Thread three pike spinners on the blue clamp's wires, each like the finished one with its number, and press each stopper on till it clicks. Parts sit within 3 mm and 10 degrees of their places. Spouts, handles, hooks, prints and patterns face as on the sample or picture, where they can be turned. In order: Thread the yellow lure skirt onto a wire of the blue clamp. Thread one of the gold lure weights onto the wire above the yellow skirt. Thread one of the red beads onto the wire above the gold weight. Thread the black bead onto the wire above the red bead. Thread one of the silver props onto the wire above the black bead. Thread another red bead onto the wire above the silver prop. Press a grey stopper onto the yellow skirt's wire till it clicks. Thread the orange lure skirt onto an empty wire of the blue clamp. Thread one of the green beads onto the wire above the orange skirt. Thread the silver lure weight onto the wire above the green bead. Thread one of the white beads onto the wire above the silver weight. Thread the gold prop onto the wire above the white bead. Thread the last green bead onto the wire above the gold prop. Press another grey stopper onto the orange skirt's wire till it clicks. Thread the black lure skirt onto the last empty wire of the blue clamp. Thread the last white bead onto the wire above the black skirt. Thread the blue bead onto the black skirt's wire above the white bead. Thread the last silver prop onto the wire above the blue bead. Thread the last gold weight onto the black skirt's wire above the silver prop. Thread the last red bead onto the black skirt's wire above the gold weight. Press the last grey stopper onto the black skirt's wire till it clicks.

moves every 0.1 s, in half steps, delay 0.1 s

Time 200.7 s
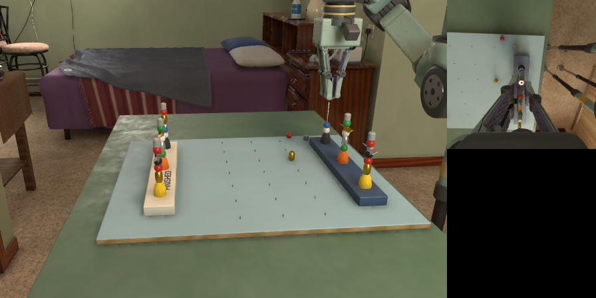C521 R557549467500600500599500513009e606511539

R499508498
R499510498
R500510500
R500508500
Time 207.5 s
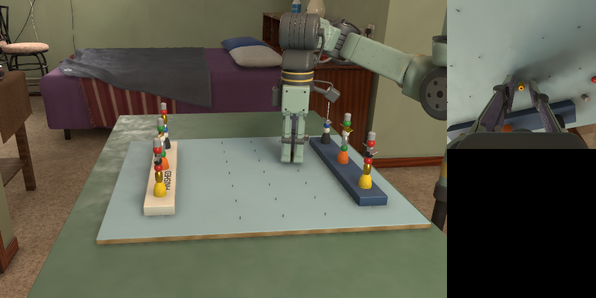C521 R536579453500600500518500598027e574531534

hold
hold
hold
hold
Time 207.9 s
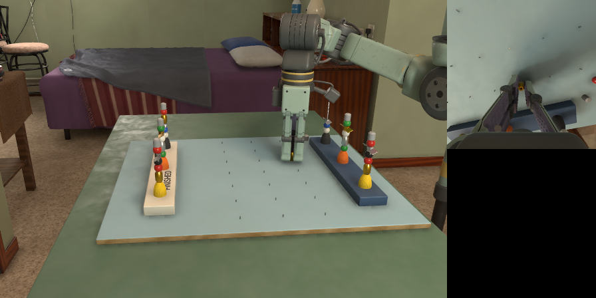C521 R536579453500600499518501598011e574531534

R500500500500500500497
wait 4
R500486500
R501470502502498499500
R509444508503496500500
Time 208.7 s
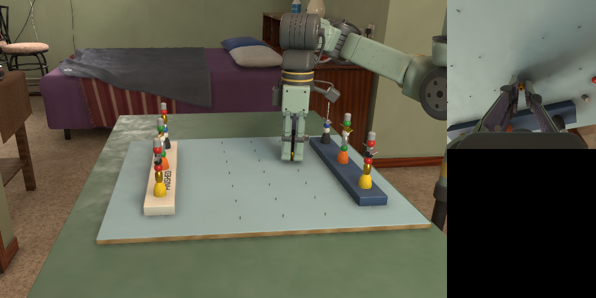C521 R536578453500600499518501598011e574531534

R519424516500492500500e531446502
R531414523500488500500e553434509
R543412531500484500500e559450513
R554420538500480500500e558478518
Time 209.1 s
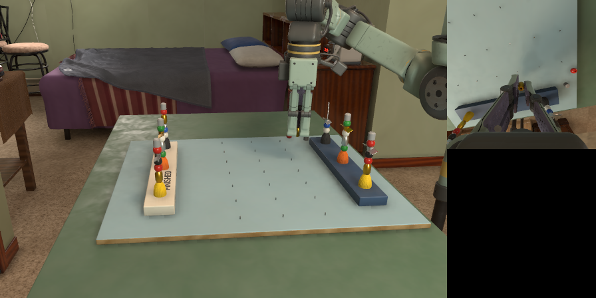C521 R539564456500600500513500599011e580521535

R559428544500478500500e575472520
R558448542500478497500e574478518
R551466538500480497500e570488516
R536488527502486499500e553494512
